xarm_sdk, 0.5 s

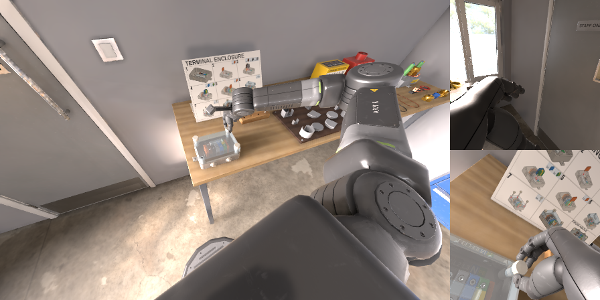R 474 -327 89, -1 1 -100, 94 -34 -1, 17, tips 16 30 124, 25 62 126, 5 60 125, -10 43 56, -22 42 51. L 294 444 449, 74 -9 -66, -40 -86 -33, 96, tips 15 12 123, 21 -106 124, 4 -106 125, -13 -107 122, -28 -104 102. Base. Head -32 50. Camera 59 -41 553, 53 -34 -78, -54 -84 1
right.set_servo_cartesian([473.9, -326.8, 89.0, -179.3, -0.7, 69.9])
right.set_gripper_position(146)
right.move_thumb(15.6, 29.8, 124.2)
right.move_index(24.5, 62.4, 125.6)
right.move_middle(5.4, 60.1, 124.7)
right.move_ring(-10.0, 43.3, 55.7)
right.move_little(-21.9, 41.8, 50.5)
left.set_servo_cartesian([293.7, 443.6, 448.7, -153.5, -42.2, -43.3])
left.set_gripper_position(850)
left.move_thumb(15.0, 12.0, 123.1)
left.move_index(21.1, -105.6, 124.2)
left.move_middle(4.0, -106.2, 125.3)
left.move_ring(-12.6, -106.9, 121.5)
left.move_little(-28.2, -104.4, 102.2)
base.move(0.0, 0.0, 0.0)
head.move(-32.3, 50.5)

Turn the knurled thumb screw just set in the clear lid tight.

right.set_servo_cartesian([473.0, -326.1, 88.7, -180.1, 0.4, 17.9])
right.set_gripper_position(16)
right.move_thumb(17.8, 43.6, 120.3)
right.move_index(22.5, 52.3, 122.6)
right.move_middle(6.0, 54.4, 123.0)
right.move_ring(-10.3, 42.7, 55.8)
right.move_little(-21.5, 41.8, 50.5)
left.set_servo_cartesian([294.6, 444.8, 448.0, -153.6, -42.3, -43.3])
base.move(0.1, -0.1, 0.0)
